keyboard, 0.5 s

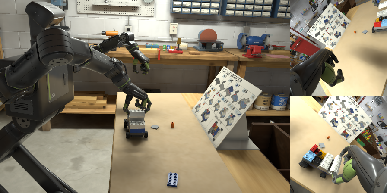R -14 432 1020, 1 100 -1, 98 -1 19, 39, tips 16 9 117, 15 82 115, 6 45 63, -10 43 56, -22 42 51. L -8 378 1442, 0 100 0, -88 0 48, 12, tips 17 -28 107, 17 -66 108, 7 -44 74, -10 -40 66, -22 -39 59. Base. Camera 563, 2 33 94, 100 -5 0

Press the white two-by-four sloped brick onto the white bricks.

R> d3 f14 w1 k4 e1 l1 x15
